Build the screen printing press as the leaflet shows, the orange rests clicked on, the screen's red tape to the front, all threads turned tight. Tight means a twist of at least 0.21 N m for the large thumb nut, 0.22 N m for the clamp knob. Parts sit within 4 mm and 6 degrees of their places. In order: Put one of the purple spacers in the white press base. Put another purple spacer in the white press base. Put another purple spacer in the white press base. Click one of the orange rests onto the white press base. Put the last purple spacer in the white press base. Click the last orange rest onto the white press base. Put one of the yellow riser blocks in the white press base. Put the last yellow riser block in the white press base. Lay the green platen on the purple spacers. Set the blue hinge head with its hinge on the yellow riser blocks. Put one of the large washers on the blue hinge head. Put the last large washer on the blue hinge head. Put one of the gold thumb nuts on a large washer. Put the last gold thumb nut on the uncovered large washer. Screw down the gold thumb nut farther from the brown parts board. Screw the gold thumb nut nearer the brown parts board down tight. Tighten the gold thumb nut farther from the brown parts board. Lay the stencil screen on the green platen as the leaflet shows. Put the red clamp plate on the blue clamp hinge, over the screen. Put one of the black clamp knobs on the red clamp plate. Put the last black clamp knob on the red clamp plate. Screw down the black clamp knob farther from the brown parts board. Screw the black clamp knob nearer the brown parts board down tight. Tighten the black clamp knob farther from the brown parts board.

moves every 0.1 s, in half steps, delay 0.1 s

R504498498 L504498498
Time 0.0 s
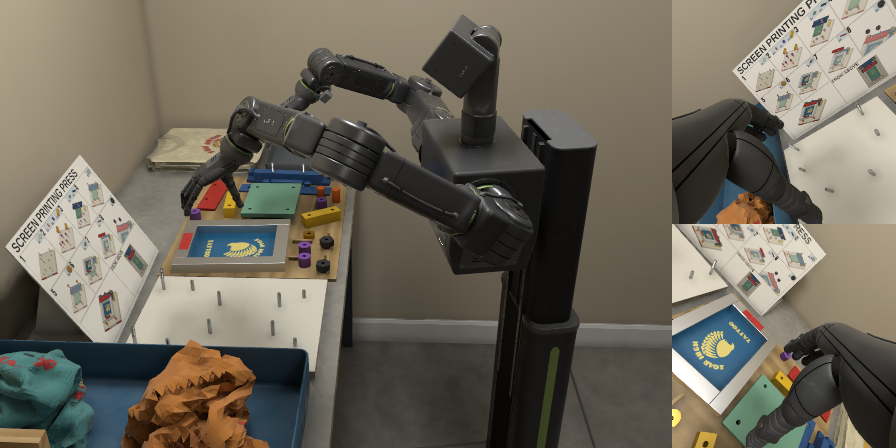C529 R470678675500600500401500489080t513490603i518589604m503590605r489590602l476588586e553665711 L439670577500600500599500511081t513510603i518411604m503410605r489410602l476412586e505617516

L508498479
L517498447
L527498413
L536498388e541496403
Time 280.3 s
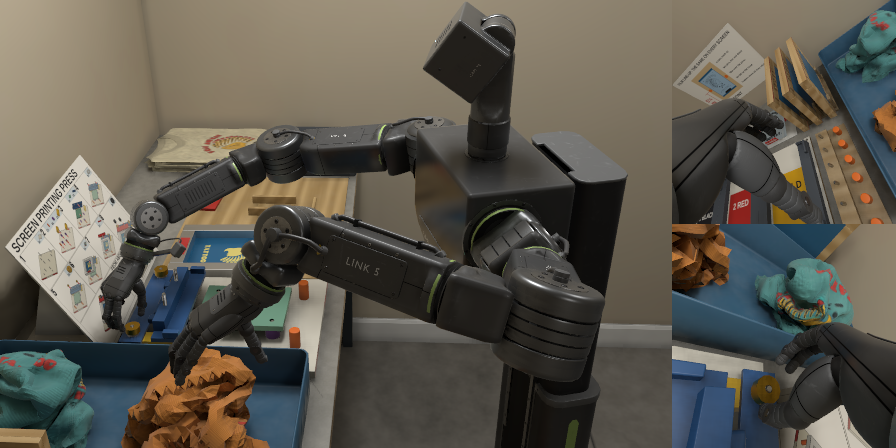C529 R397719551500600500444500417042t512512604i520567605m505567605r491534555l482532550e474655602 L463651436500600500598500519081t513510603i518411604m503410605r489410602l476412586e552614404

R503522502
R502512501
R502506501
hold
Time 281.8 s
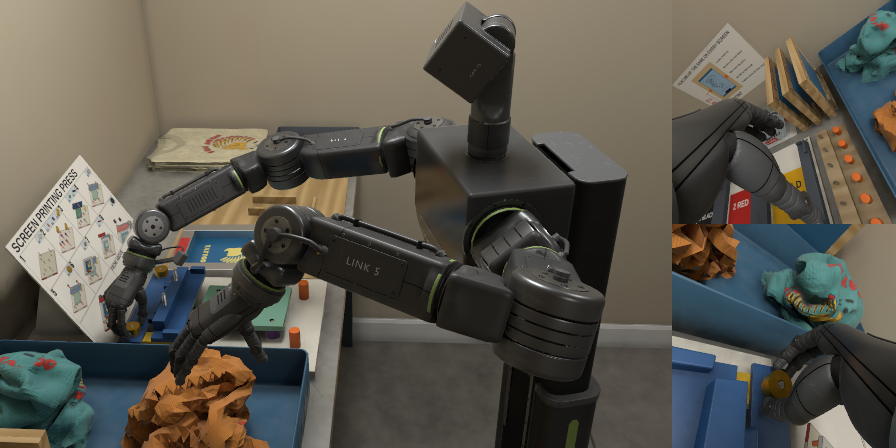C529 R398722551500600500446500416027t513519604i520558605m505558605r491534555l482532550e474657601 L463651436500600500598500519081t513510603i518411604m503410605r489410602l476412586e552614404

Rt500499500i500496500m501500500
R503498499500518500500i500496500e500484504
R503498499500550500500t500504500i499499500m500497499
R503498499500576500500t501513498i499496499m499493498r500500499l500501499
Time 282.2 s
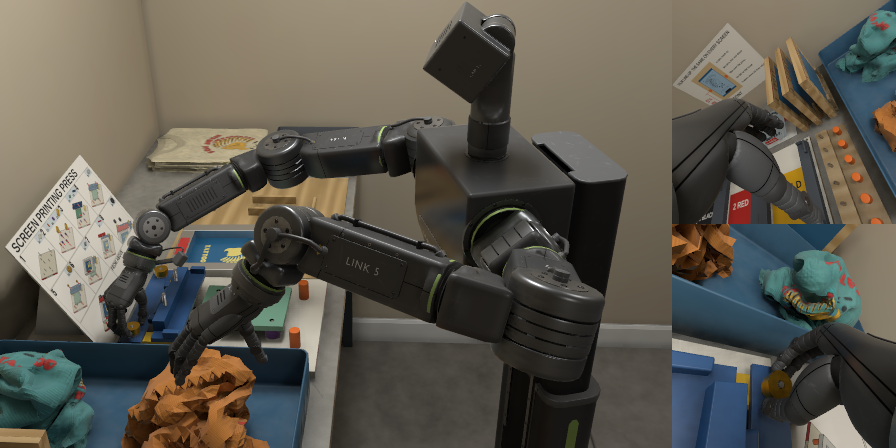C529 R398722551500600500441500420026t512518604i521555605m506558605r491534555l482532550e474656601 L463651436500600500598500519081t513510603i518411604m503410605r489410602l476412586e552614404

R504498500499586502500t502521494i498492497m499489496r500500497l501500498
R504498500497588501500t502522493i498490497m500489496l501500498e491442485
R504498500497594501500t502522493i498489497m500487495l501500498
R504496500497600501500t503520494r500500498l500500498
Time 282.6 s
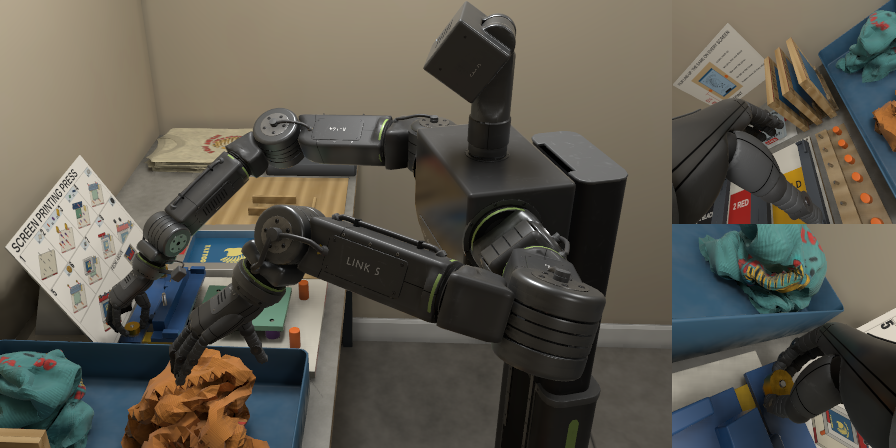C529 R398722551501600500409501458021t512522604i520555605m505557605r491534553l483533548e473645602 L463651436500600500598500519081t513510603i518411604m503410605r489410602l476412586e552614404

R504496500499604502500m499486495r500500498l500500498
R504496500499606502500r500500498l500500498
R503498502500606500500
R503498502500608500500i499489496r500500498l500501498e487518413
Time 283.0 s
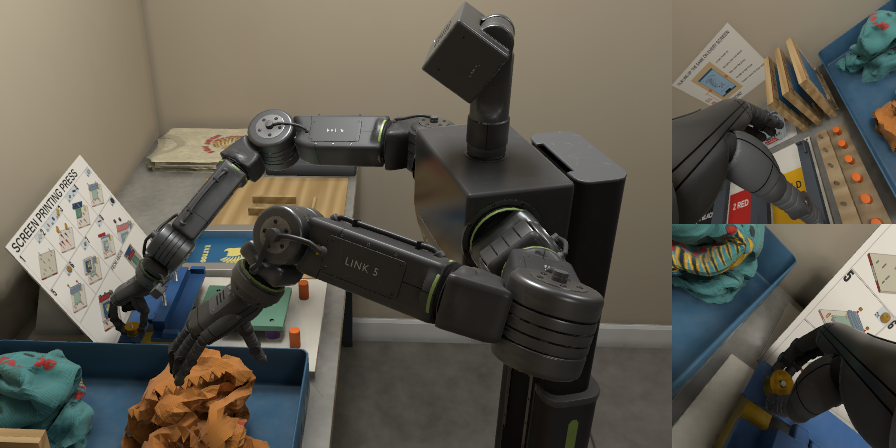C529 R398722551500600499403500525021t511522604i520555605m505557606r492534550l482533545e470644594 L463651436500600500598500519081t513510603i518411604m503410605r489410602l476412586e553614403

R506498502501608498500
R506498502501606498500e497528394
R507498500501596498500t506520493r500501499l500501499
R509496501501580498500
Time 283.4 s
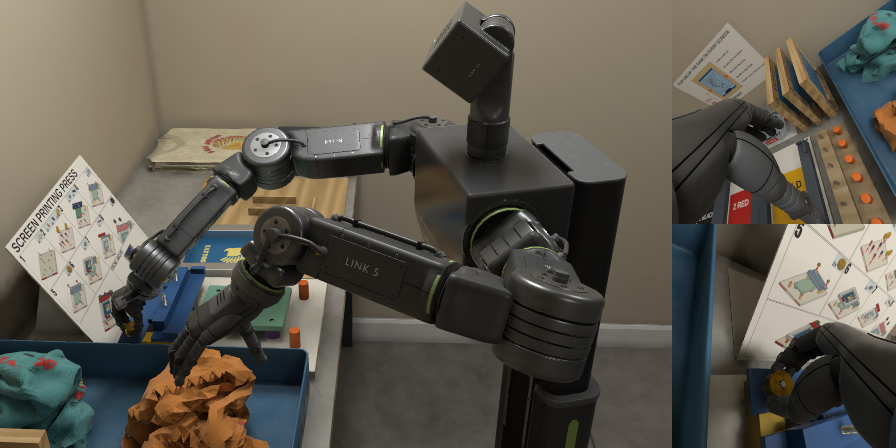C529 R397722551499600500435500576020t509522604i521553605m506557606r492534549l482534544e469648577 L463652436500600500598500519081t513510603i518411604m503410605r489410602l476412586e553614403

R512496500498552499500
R511498502498528499500t508520493i498492497m499485493r500501499
R505496503500500500500
hold
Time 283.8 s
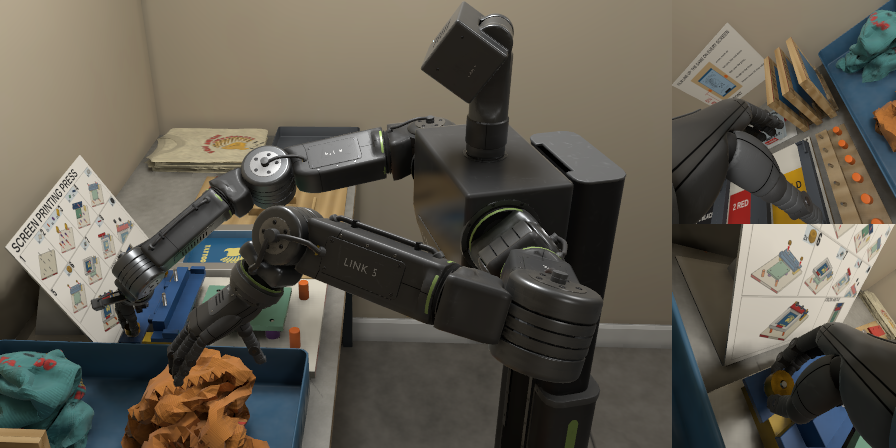C529 R397722551499600500452499588020t509523604i521553605m506558606r492535548l482535543e469652570 L463652436500600500598500519081t513510603i518411604m503410605r489410602l476412586e553614403

hold
Rt509520494r500501499
hold
Rm499485494
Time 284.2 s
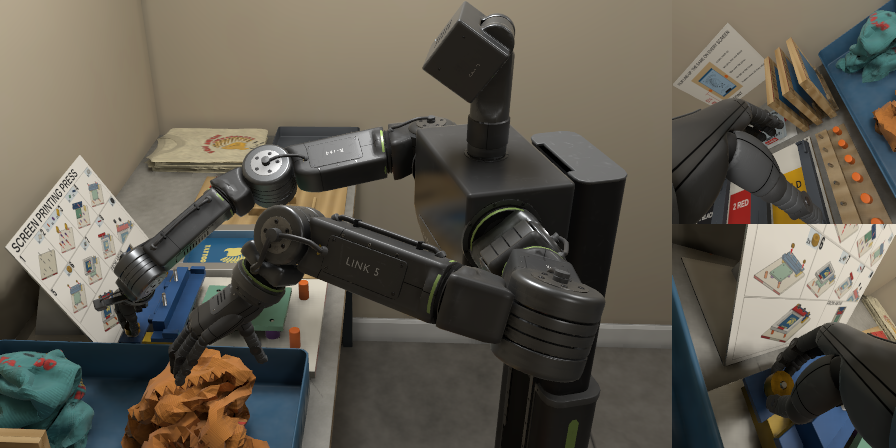C529 R397722551499600500449499586020t510522604i520553604m506557605r492536547l482535543e469651571 L463651436500600500598500519081t513510603i518411604m503410605r489410602l476412586e553614403

R510496504498498499500t504510498i499496499m499493498
R514496504499492497500t499500500i500501500m499500500r500499500
R515496502499488497500t499499500m500501500
R514496504499484497500t499498500i500501500m500501500
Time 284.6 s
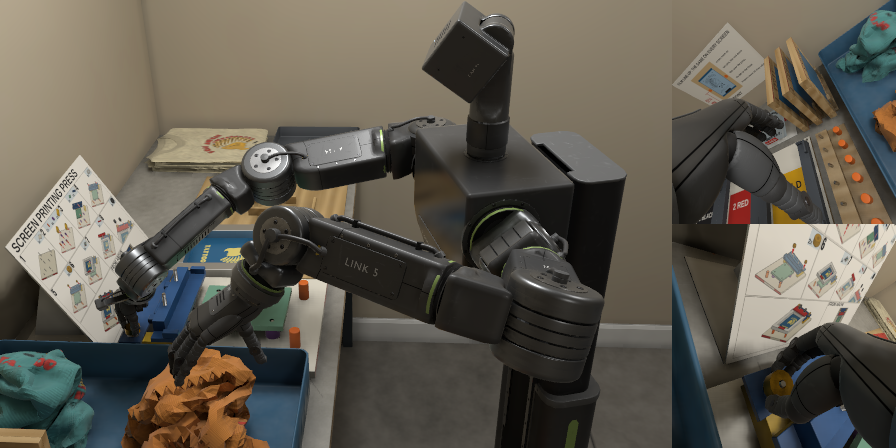C529 R397722551500600500446500584024t510521604i521556605m506560606r492535547l482535543e469650574 L463652436500600500598500519081t513510603i518411604m503410605r489410602l476412586e553614403

R511498502498482499500t500498499i499500499m500501499
R508498503498480499500t500496499i499501499m500502499
R505500503500460500500t501493500i499506499m500507499r500500503l500499502
R503500502500428500500t502494501i498507500m500506500r500499503l500499504e499474561
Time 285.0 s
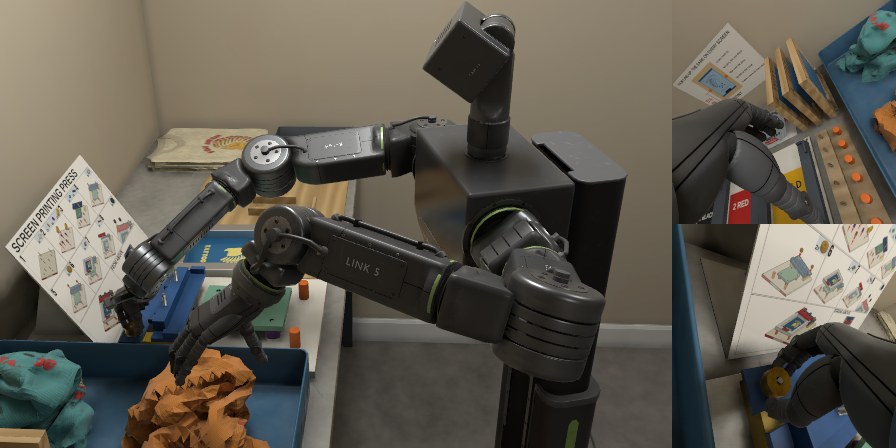C529 R398722551500600500435500576032t510517603i521561605m506563605r492535548l482534543e469648579 L463651436500600500598500519081t513510603i518411604m503410605r489410602l476412586e553614403

R503498502500402500500i498507500m500503500r500499506l501498504
R505498503498388499500t502498501i499503501r500500504l500500502
R505498503498384499500i500500501r500500502l500500501
R503498502497384501500t501500500m499499500r500500502l500500501e515492573
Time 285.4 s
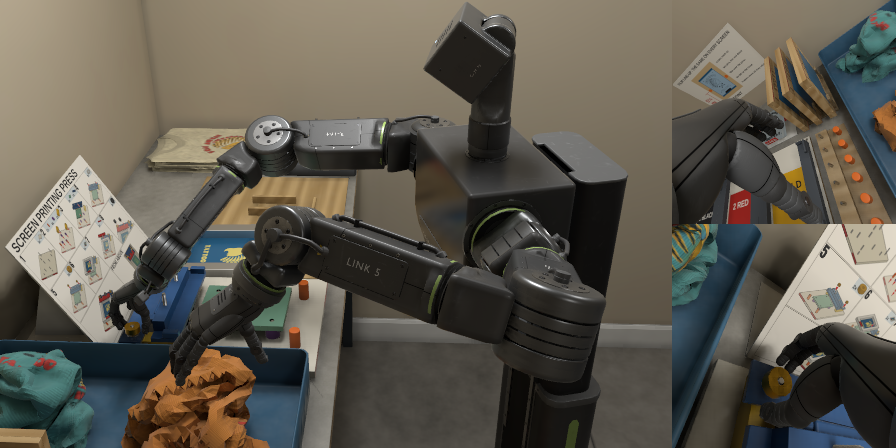C529 R399722551501600500403501524041t512513605i520566605m506566605r492534553l482533547e470644594 L463651436500600500598500519081t513510603i518411604m503410605r489410602l476412586e552614404

R503498502497388501500
R503498502499396502500r500500502l501500503
R503500507498410503500
R500502507498440503500t494497500
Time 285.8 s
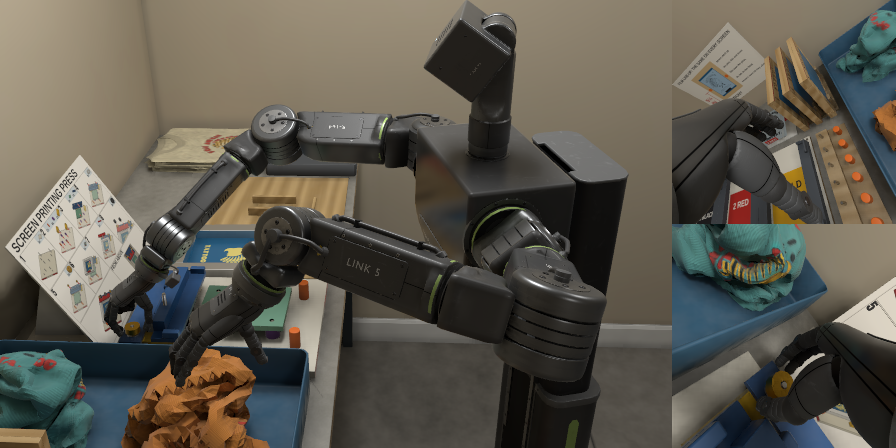C529 R399721550502600501405502468036t515516604i520566606m505566605r492534555l482533549e472643600 L463651435500600500598500519081t513510603i518411604m503410605r489410602l476412586e553614403

Rt497496500
R501498503t499498500
Rt501500500
hold
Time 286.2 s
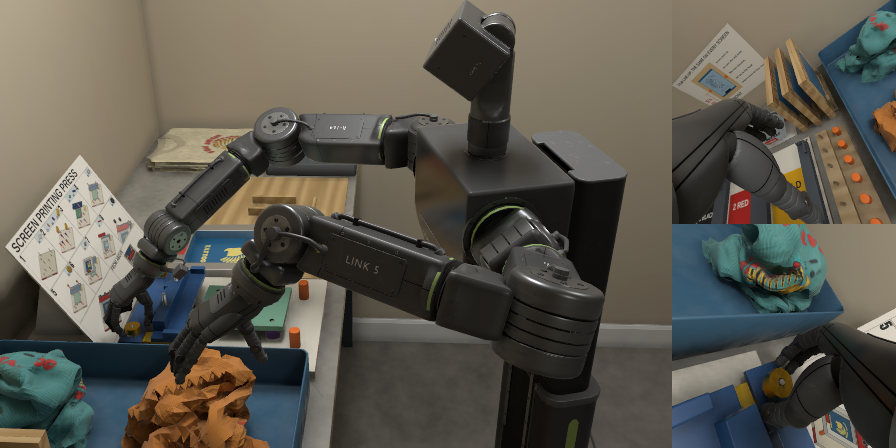C529 R398722551500600500413500450040t512513604i520566606m505565605r492534555l482533550e473645603 L463651436500600500598500519081t513510603i518411604m503410605r489410602l476412586e552614404

Ri500498500m500499500
R502500501500498500500t500505500i500494500m500495500
R500502500t500505500
R501502498499496502500t500505500i500494500m500495500
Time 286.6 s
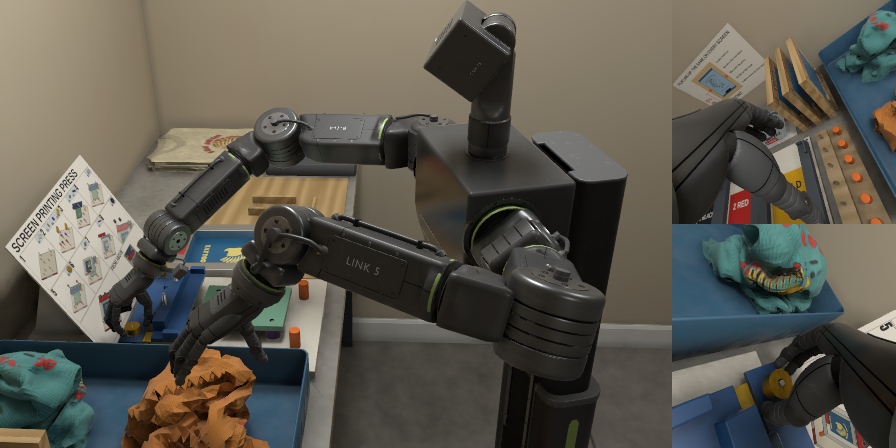C529 R398722551500600500414500450032t512516604i520561606m505562605r492534555l482533550e473646603 L463651436500600500598500519081t513510603i518411604m503410605r489410602l476412586e552614403

R501500498499498502500t500504500i500493500m500495500
Rt500504500i500493500m500495500
Rt500504500i500493500m500495500
Rt500501499i500497499m500499499
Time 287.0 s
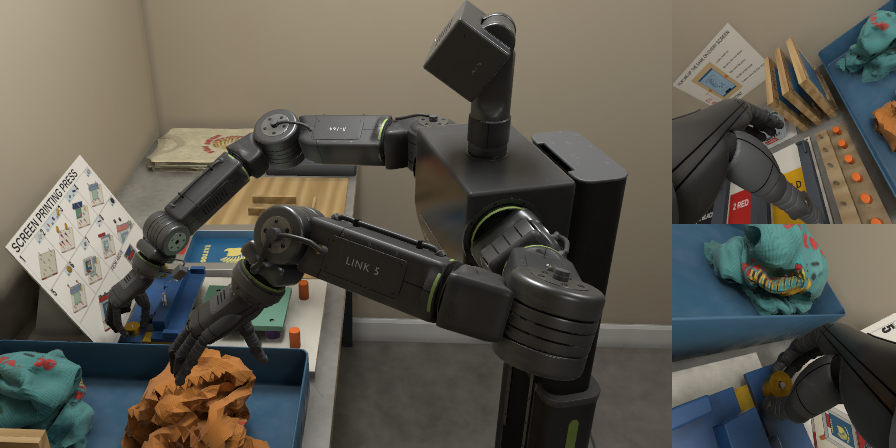C529 R398722551500600500414499449024t512520605i520554606m505557606r492534555l482533550e473646603 L463651436500600500598500519081t513510603i518411604m503410605r489410602l476412586e552614403

Rt501512497i499493497m500494497r500500499l500500499
Rt502522493i498489496m500490496r500500497l500500498
Rt503526491i498487495m500487495
Rl500500498
Rt503525491i498486495m499487495r500500498l501500498
Rr500500498
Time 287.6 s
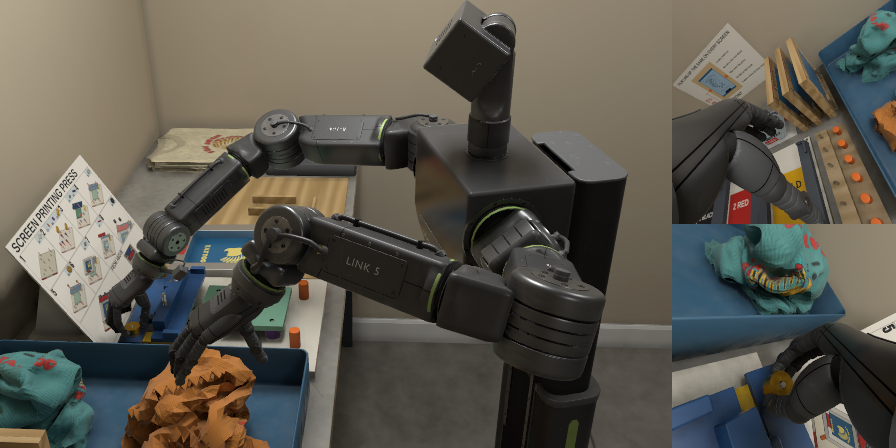C529 R398722551500600500414500449020t512522604i521552605m505557605r492534551l483533547e473646603 L463651436500600500598500519081t513510603i518411604m503410605r489410602l476412586e552614403

Rr500500498l500500498
R503496502
R504496505t504526491i497488496r499500498l500500498
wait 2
R501496506501518498500t503525491i497487495m500486494r500501498l500501499
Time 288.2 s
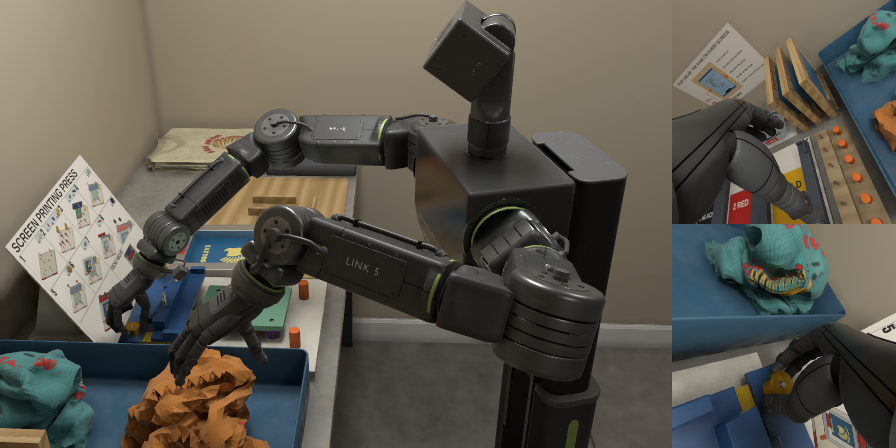C529 R398722551500600500414500449020t512522604i521553605m504557605r491534549l482533545e473646603 L463651436500600500598500519081t513510603i518411604m503410605r489410602l476412586e552614403

R501496506501536498500
R501496506501550498500e494490484
R501496506500554500500
R500496507502556501500t507525491m500484494r500501499l500501499
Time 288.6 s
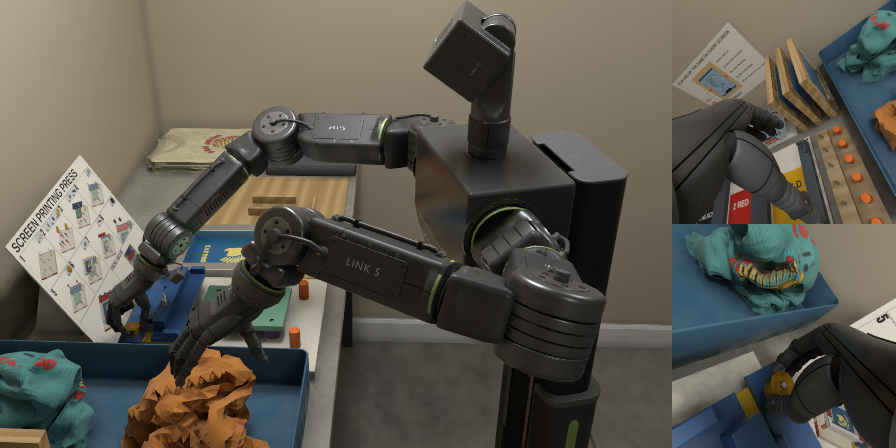C529 R398722551501600500406501466020t509523604i520552605m505558605r492535548l482534544e472644601 L463652435500600500598500519081t513510603i518411604m503410605r489410602l476412586e553614403

R501496510502554501500
R502496508502544501500t511525491
R502496508500532500500
R504496509500524500500
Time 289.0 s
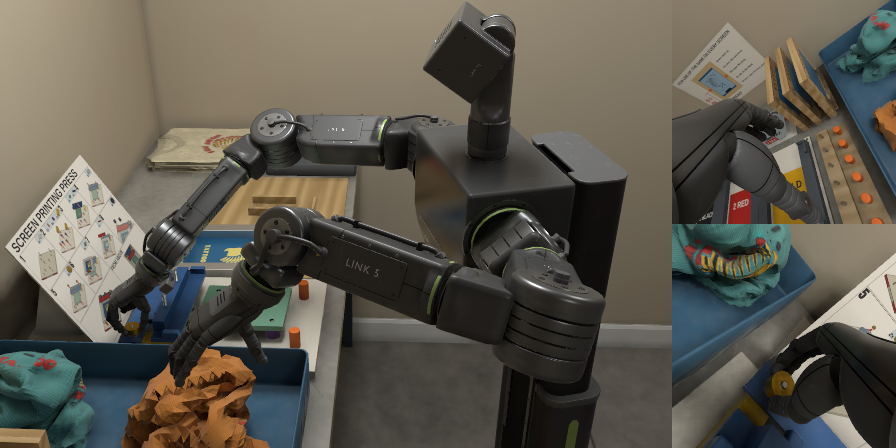C529 R398722550500600500400500493020t508523604i521552605m507559606r492536547l482535543e471644599 L463652435500600500598500519081t513510603i518411604m503410605r489410602l476412586e552614403

R504496509500522500500
R504496509500520500500t513525491m497482493r500501500
R504496509500520500500
R504498505500500500500
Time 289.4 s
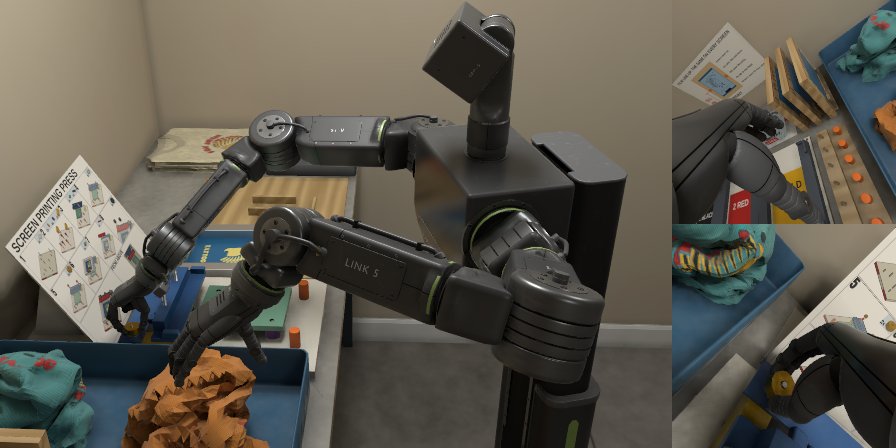C529 R398722550500600500400500504020t508523604i521552605m505559606r492536547l482535543e471645598 L463652435500600500598500519081t513510603i518411604m503410605r489410602l476412586e553614403

Rt513525490
hold
hold
hold
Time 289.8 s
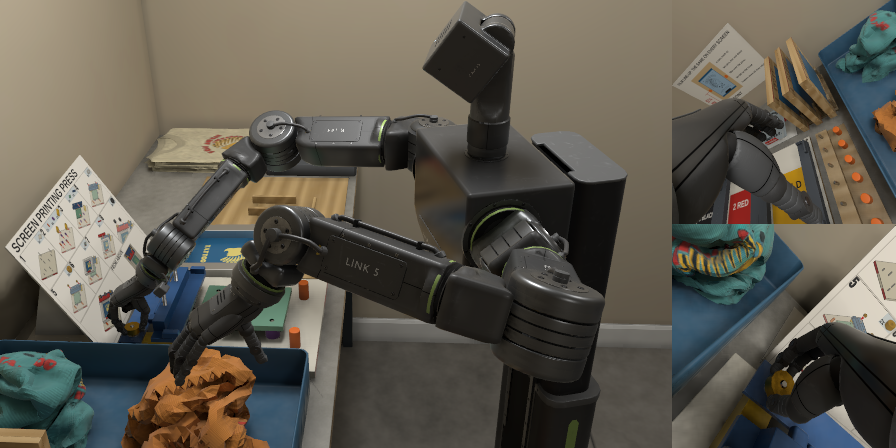C529 R398722551500600500400500502020t510523604i521553605m504558606r492536547l482535543e471645598 L463651436500600500598500519081t513510603i518411604m503410605r489410602l476412586e552614403

R504498505500502500500t507523491i497485495
R505498508500496500500t498509497i499494498m501491497
R504498509500490500500t494497501i500501500m500501500
R504498509500486500500t494496501i500502500
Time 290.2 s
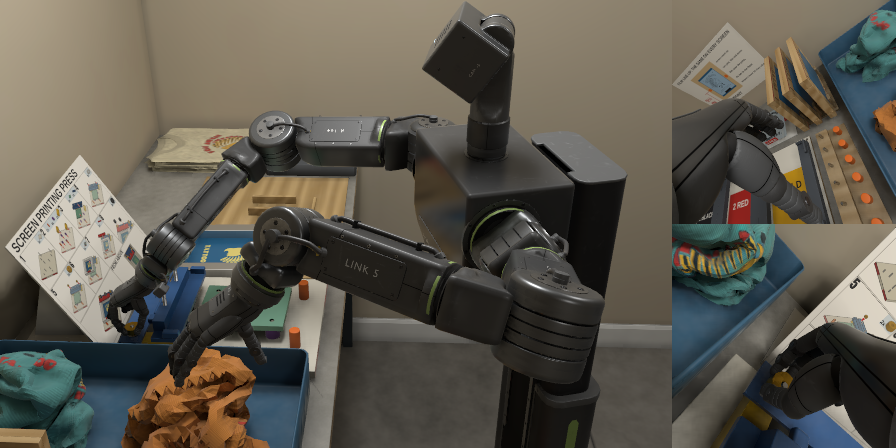C529 R398722550500600500400500501015t520527603i521552605m503558606r492536547l482535543e471645598 L463652435500600500598500519081t513510603i518411604m503410605r489410602l476412586e553614403

R504498509500484500500t495496501i500502500m500502500
R502498508500482500500t497497500i500502500m500502500
R501500506500476500500t498497500i499503500m500503500
R502500504500454500500t497491500i500511500m501507500r500500501l500500502
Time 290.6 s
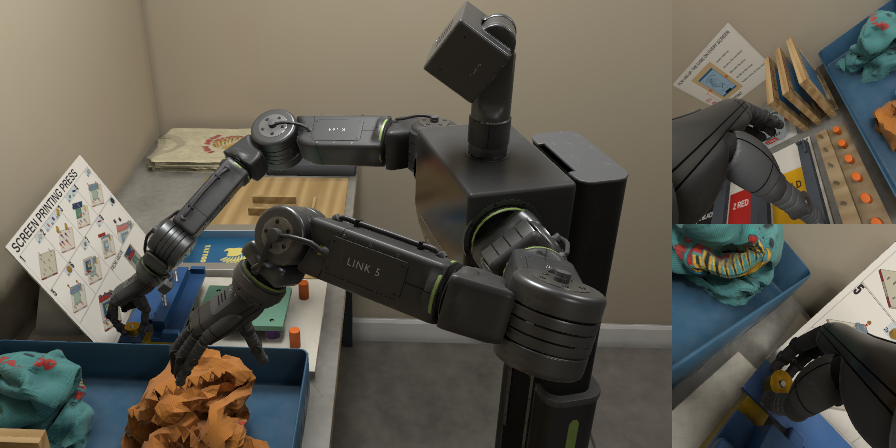C529 R398722551500600500400500491025t516521604i522556606m503561606r492536547l482535543e472645600 L463651436500600500598500519081t513510603i518411604m503410605r489410602l476412586e552614404

R502500504500428500500t497490500i499512499m501505499r500498505l500500503
R502498504500412500500t498493500i498508499m502502499r500499503l500499503
R501496503499408502500t499498500i499501499r500498505l501498504
R500498500498414503500i499498500m501499500r500499504
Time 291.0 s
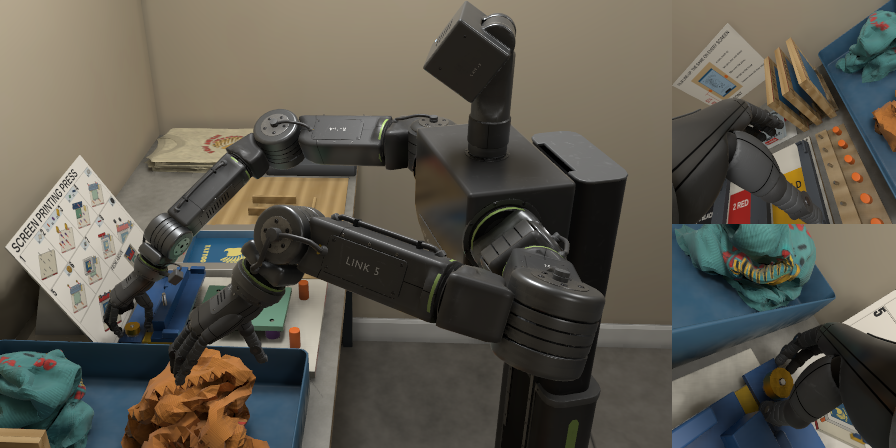C529 R398722551501600501413502451042t513512604i520567605m505566605r492535550l481534546e473649604 L463651436500600500598500519081t513510603i518411604m503410605r489410602l476412586e552614404

R502498501496440502500r500499504
Rl500500501
Rl500500501
Rl500500501
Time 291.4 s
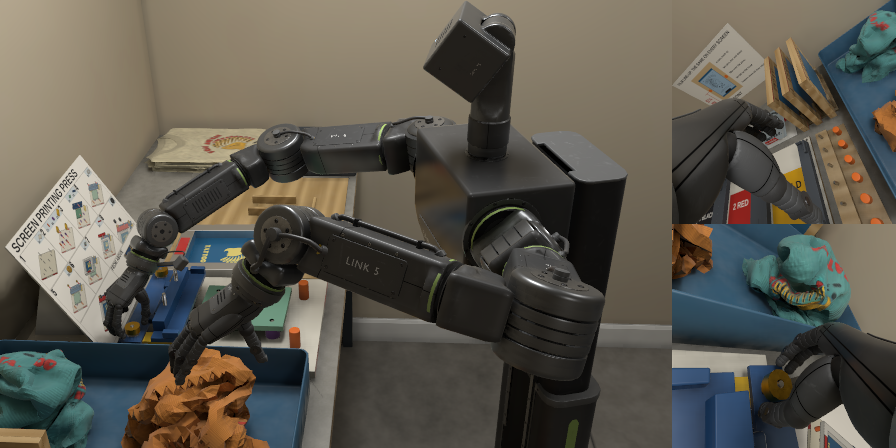C529 R398722551501600500432500426040t513513604i520565605m505565605r492534555l482533549e474654603 L463651436500600500598500519081t513510603i518411604m503410605r489410602l476412586e552614404

Rl500500501
hold
hold
hold
R503500499
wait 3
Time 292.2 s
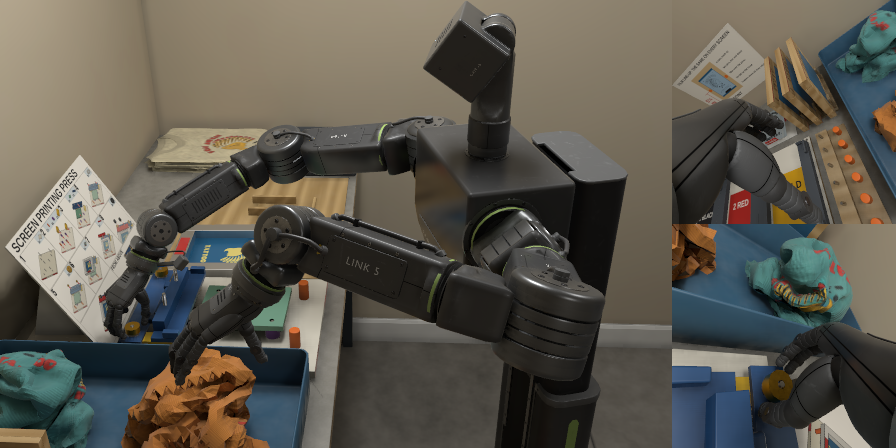C529 R398722551500600500433500426040t513513604i520565605m505565605r492534555l482533550e474655603 L463651436500600500598500519081t513510603i518411604m503410605r489410602l476412586e552614404

R502498501502498501500t500503500i500497500m500497500
Rt500505500i500496500m500495500
Ri500496500m500495500
Rt500504500i500496500m500495500
Rt500504500i500496500m500495500
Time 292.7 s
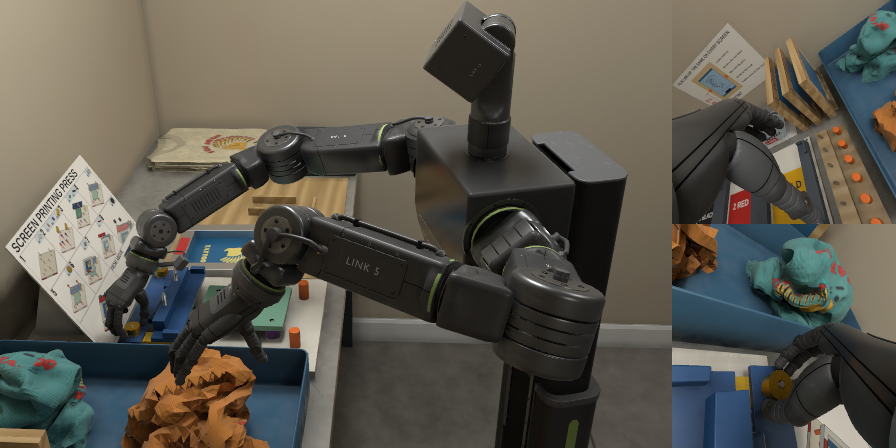C529 R398722551500600501434500425031t513517604i519561605m505560605r492534555l482533550e474655603 L463651436500600500598500519081t513510603i518411604m503410605r489410602l476412586e552614404

Ri500496500m500495500
Rt500499500i500496500m500495500
Ri500497500m500500499
R504498500i500496500m500500499
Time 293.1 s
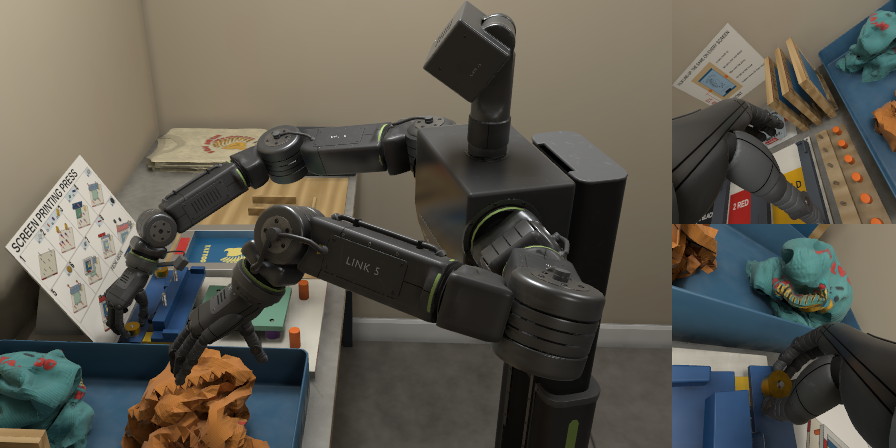C529 R398722551500600501434500425026t513517604i520556605m505557605r492534555l482533550e474655603 L463651436500600500598500519081t513510603i518411604m503410605r489410602l476412586e552614404

Rt500501500i501500500m500499499
Rt501509499i500498500m500494499
Rt501517496i499494498m500491497r500500498l500500498
R503498502499508502500t501514497l501500498
R503496502499524502500t501515496i499493498m499490497r500500497e498476503
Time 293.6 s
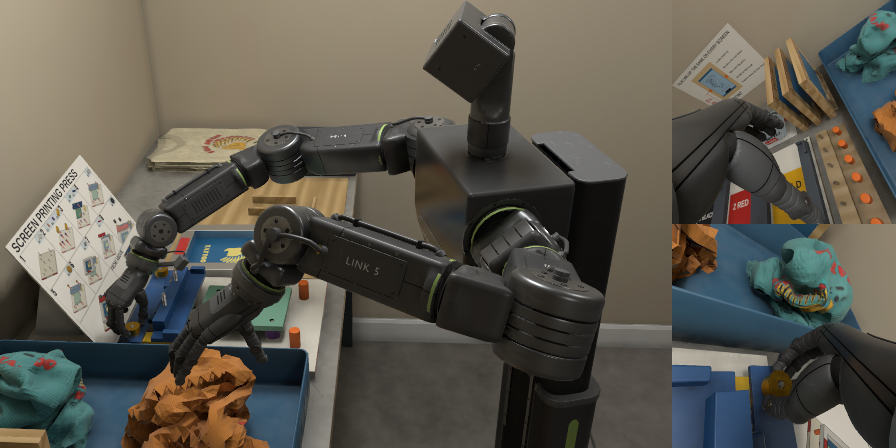C529 R398722551500600500433500426023t513520604i520555605m506556605r492534554l482533548e474654603 L463651436500600500598500519081t513510603i518411604m503410605r489410602l476412586e552614403

R505496503498540499500t502518495i499491497m499489496l501501498
R503496502498548499500r500500498
R503496502500552500500r500500498l500500498
R503496502500552500500t505520494i498491497m500488495r500500498l500500498
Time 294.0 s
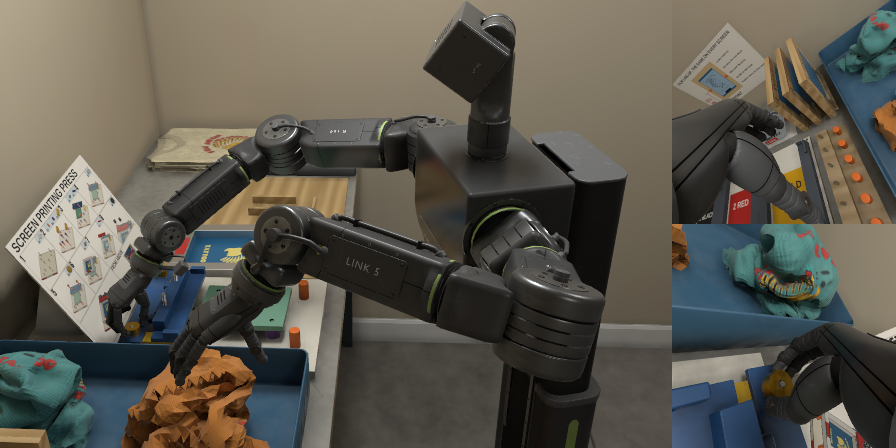C529 R398722551500600500419500442022t510521604i520554605m505556605r492534551l483534546e473649604 L463651436500600500598500519081t513510603i518411604m503410605r489410602l476412586e552614403

R503496502500554500500t506523492i498490497m500486494r500500498
R502496504500554500500t506524491i498489496m499484493r500500498l500500498e495490485
R502496504499554502500r500501498
R501496506499554502500i498490497l500501499
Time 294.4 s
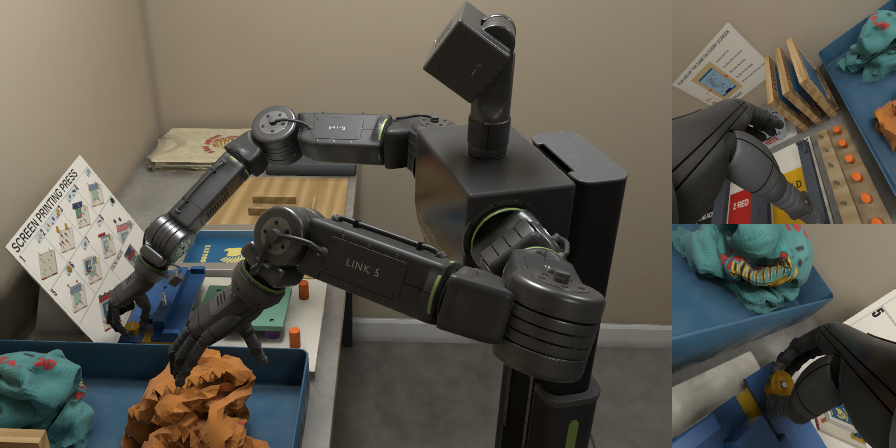C529 R398722551500600500404500473019t509523603i520552604m505557606r492534549l482534544e472644601 L463651435500600500598500519081t513510603i518411604m503410605r489410602l476412586e553614403

R503496507500554500500t508523492i498491497m499482492l500501499
R502496508500556500500
R502498508500550500500t511523491r499501499
R504498505500486500500
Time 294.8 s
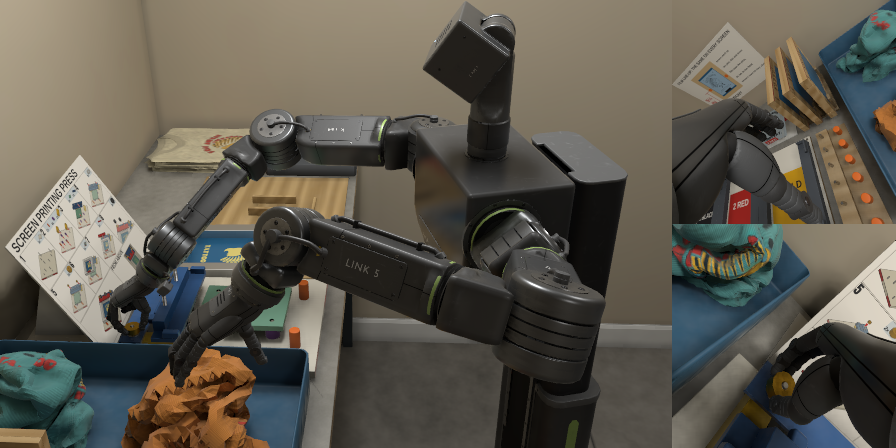C529 R398722550500600500400500499019t507523603i520551604m506558606r492535548l482535543e471644599 L463652435500600500598500519081t513510603i518411604m503410605r489410602l476412586e553614403

Rt513523491i498493497m499480491
hold
hold
hold
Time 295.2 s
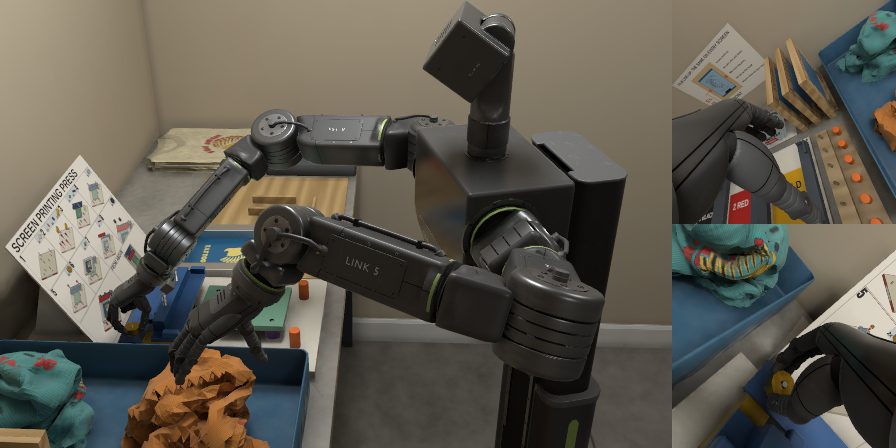C529 R398722550500600500401499489019t511523603i521552604m507558606r491535547l482535543e472645600 L463651436500600500598500519081t513510603i518411604m503410605r489410602l476412586e552614404

Rt506513497i498495499m498489496
R502496504t500501500i500499500m500499500e499498494
Rt500499500i500501500m500501500e498492492
R502494504t500499500i500502500m500501500
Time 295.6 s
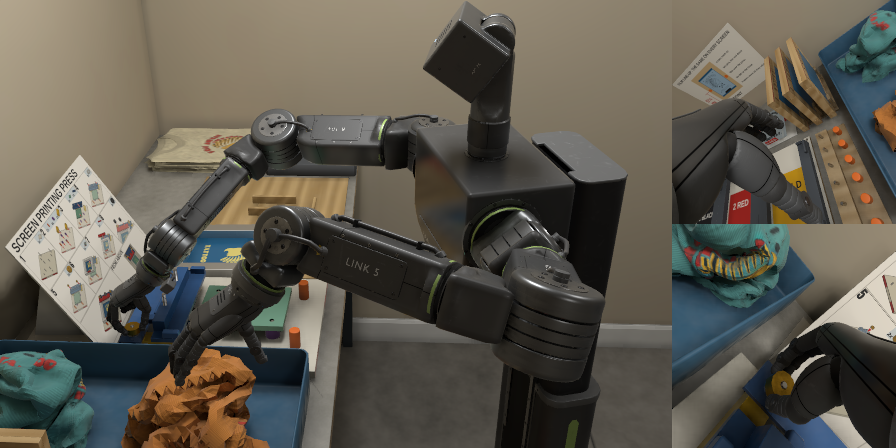C529 R398722550500600500401500489022t510521604i521554605m507560606r491535547l482535543e472644600 L463651436500600500598500519081t513510603i518411604m503410605r489410602l476412586e552614403

Rt500499500i500502500m500502500
R504490505t500498500i500502500
R504466517500506500500t501493500i500509500m500506499r500499502l500499502
R501444539499512497500t502491500i499512500m499507499r500499505l500499503
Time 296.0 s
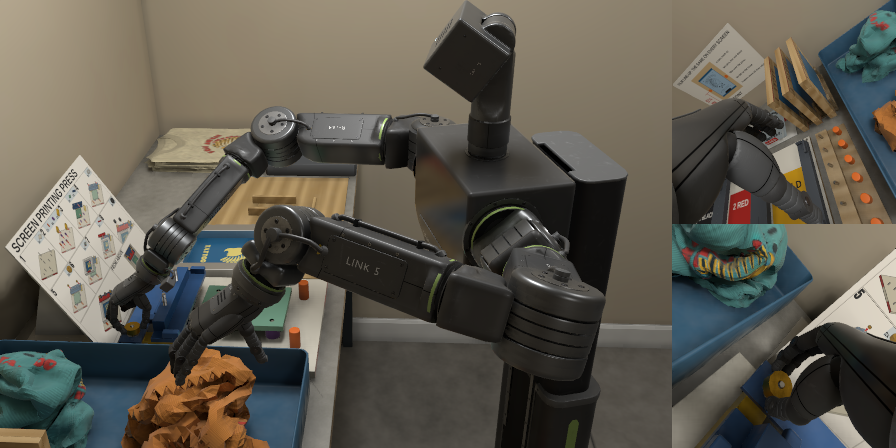C529 R398720551500600500400500490029t510519604i521559605m507563606r491535548l482534543e472643601 L463651436500600500598500519081t513510603i518411604m503410605r489410602l476412586e552614404

R501446581499530494500i499511500m498505499
R500466623499546490500i499504500l501499504
R502486653499558490500m499500500r500500502e522488554
R505496664499562487500l501499503
